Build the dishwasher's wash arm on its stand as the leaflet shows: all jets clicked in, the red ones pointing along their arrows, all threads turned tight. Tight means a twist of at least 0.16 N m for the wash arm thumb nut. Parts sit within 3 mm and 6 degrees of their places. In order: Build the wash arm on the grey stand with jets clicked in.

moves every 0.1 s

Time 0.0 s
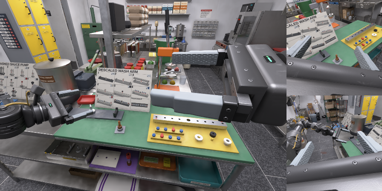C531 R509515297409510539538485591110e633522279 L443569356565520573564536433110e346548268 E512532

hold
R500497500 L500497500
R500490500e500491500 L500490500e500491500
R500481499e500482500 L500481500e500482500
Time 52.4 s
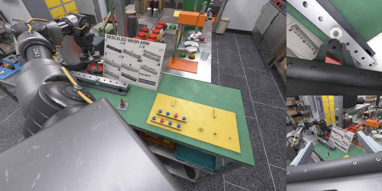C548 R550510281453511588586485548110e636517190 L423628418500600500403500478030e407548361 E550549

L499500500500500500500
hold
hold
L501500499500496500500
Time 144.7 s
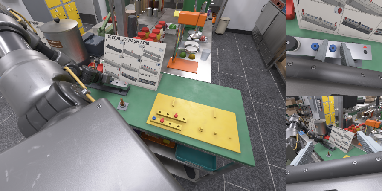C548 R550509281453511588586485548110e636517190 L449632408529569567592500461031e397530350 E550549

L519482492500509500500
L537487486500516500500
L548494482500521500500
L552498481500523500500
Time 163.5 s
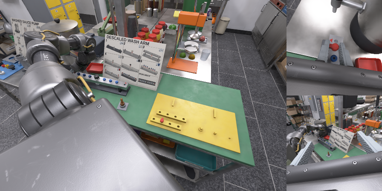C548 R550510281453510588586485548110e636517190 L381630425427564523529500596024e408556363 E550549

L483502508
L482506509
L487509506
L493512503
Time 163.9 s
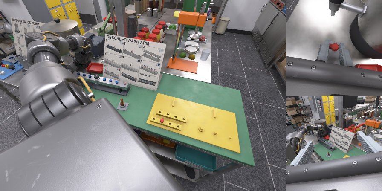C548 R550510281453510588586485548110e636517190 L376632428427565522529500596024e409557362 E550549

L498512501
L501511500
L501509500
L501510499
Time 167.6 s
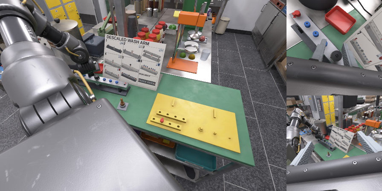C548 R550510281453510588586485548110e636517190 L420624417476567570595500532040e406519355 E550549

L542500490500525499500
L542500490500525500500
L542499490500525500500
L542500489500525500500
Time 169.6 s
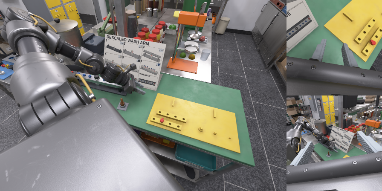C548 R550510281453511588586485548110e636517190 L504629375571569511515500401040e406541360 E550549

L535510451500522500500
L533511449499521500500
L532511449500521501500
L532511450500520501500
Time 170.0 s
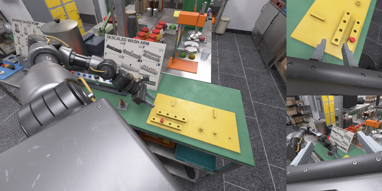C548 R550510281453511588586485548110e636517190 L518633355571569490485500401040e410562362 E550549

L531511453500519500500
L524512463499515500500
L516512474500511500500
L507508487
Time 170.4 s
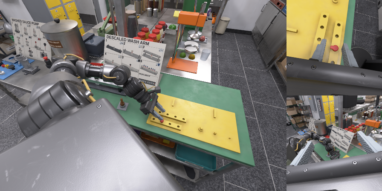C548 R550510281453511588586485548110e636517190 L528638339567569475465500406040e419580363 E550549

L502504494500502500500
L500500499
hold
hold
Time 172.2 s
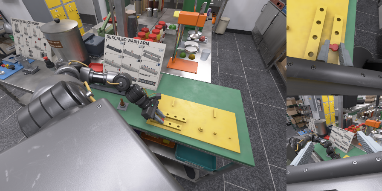C548 R550510281453510588586485548110e636517190 L528646338567569474464500407024e421586361 E550549

L500495500
L501486501
L501480511500498500500
L502479527500494500500
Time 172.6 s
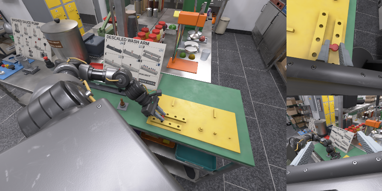C548 R550510281453510588586485548110e636517190 L529641341568569476466500406024e420583363 E550549

L503480542499491499500
L504483551499490499500
L501485556500490499500
L496487557500490499500
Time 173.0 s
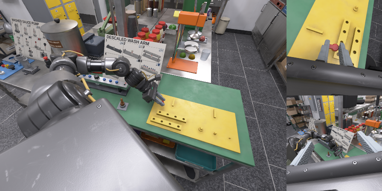C548 R550510281453510588586485548110e636517190 L529634362571568485479500402024e419577364 E550549

L488488554500491499500
L481489552500493499500
L472490547501495500500
L465492543
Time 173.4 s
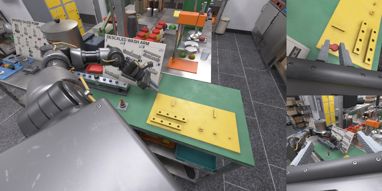C548 R550510281453510588586485548110e636517190 L521630382573568491488500401024e415568364 E550549

L459494536500500500500
L453497529500503500500
L449498523500504500500
L447498518501505501500
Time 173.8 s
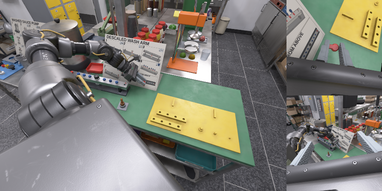C548 R550510281453510588586485548110e636517190 L501628394573568489485500401024e408555362 E550549

L447499514500506501500
L446500514500507501500
L446501514500507501500
L447501514500506501500
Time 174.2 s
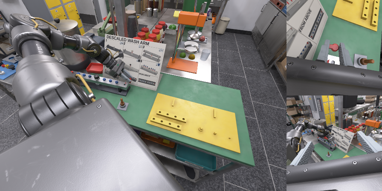C548 R550510281453510588586485548110e636517190 L480628400570569482475500403024e406543361 E550549

L454503511500505501500
L465506508500504501500
L480507504500503500500
L492504501
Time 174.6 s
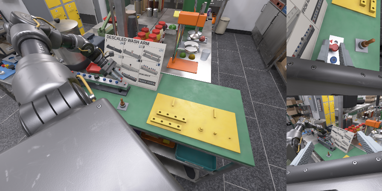C548 R550510281453510588586485548110e636517190 L467630403569569479470500404024e406542361 E550549

hold
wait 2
L500500500
L501500500
L509501496
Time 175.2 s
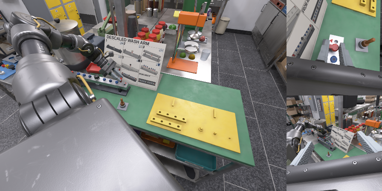C548 R550510281453510588586485548110e636517190 L467630403569569479470500404024e406542361 E550549

L516503492
L516506491
L511509494
L505511497
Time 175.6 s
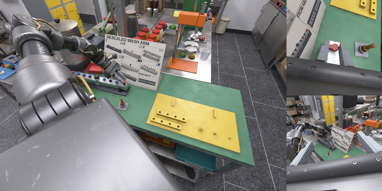C548 R550510281453510588586485548110e636517190 L473632400569569479470500404024e406544361 E550549

L502513499
L500511500
L500510500
L499511499
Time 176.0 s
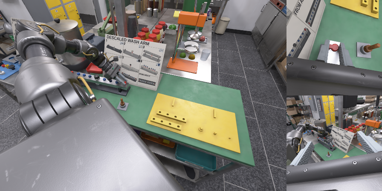C548 R550510281453510588586485548110e636517190 L473636400570569479470500405024e407548361 E550549

L499513499
L499513499
hold
hold
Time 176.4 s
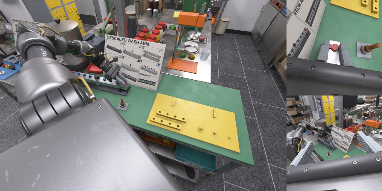C548 R550510281453510588586485548110e636517192 L473636401570568479470501405024e407549363 E550549

L499509499
L499504499
L500499499
L500495499
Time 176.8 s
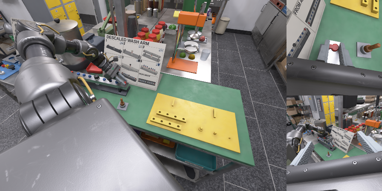C548 R550510281453510588586485548110e636517190 L473636400569569479470500404024e406548361 E550549

L500495499500500501500
L500495499
hold
hold
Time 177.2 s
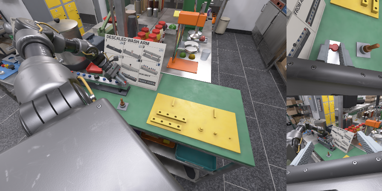C548 R550509281453511588586485548110e636517190 L473635399569569479470500404024e406546361 E550549

L500497500500500500516
hold
hold
hold
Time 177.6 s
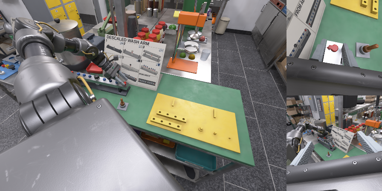C548 R550510281453510588586485548110e636517191 L473634400569569479471500404040e406546361 E550549

L499499499
L499492500
L499481501
L498467503500496500500e495472493
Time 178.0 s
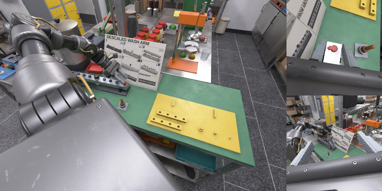C548 R550510281453511588586485548110e636517190 L473629400569569479471500404040e406543360 E550549

L495459505500491500500e491465488
L491461510500486500500
L488469513500483500500
L486478514500481499500
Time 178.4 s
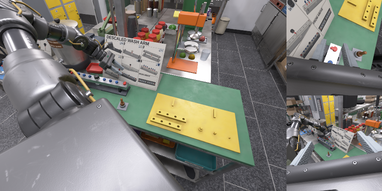C548 R550510281453510588586485548110e636517191 L469615404571570493491500400040e402530355 E550549

L486482516500480499500
L487484516500480500500
L487484515500480500500
L487484515500480500500
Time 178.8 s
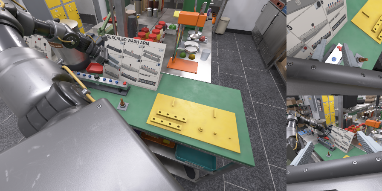C548 R550510281453510588586485548110e636517190 L464609410571569511515500401040e398523349 E550549

L487485514500481500500
L490488512500485500500
L492492508500489500500
L496496504500494500500
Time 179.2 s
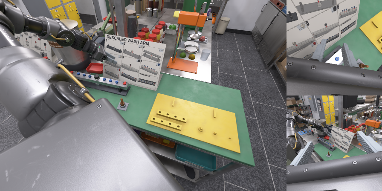C548 R550510281453510588586485548110e636517190 L460604415567569527538499407040e395520345 E550549

hold
hold
hold
hold
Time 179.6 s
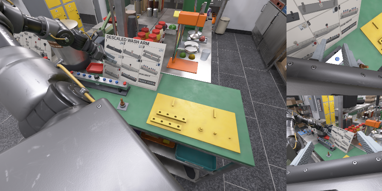C548 R550510281453510588586485548110e636517190 L460604415567569527539500408040e395519344 E550549

hold
hold
hold
hold
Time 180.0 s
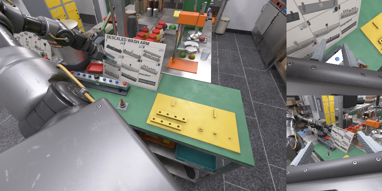C548 R550510281453510588586485548110e636517190 L460604415567569527539500408040e395519344 E550549

done
